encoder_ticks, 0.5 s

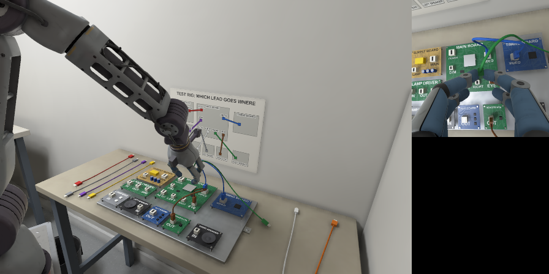R joints 12 9 125 41 33 26, 809 -14 146, 39 28 -88, 36 -92 -13, 2, tips 18 -8 145, 18 11 145, -18 28 147, -18 -27 147. Torso joints 304. Base. Camera 435 -581 531, 57 74 -35, 80 -60 3
2183,2152,3465,2515,2420,2346,2,18,-8,145,18,11,145,-18,28,147,-18,-27,147,304,0,0,2048

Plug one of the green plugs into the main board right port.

2166,2194,3612,3161,2308,1694,0,18,26,121,18,-35,108,-18,28,147,-18,-28,147,304,0,0,2048
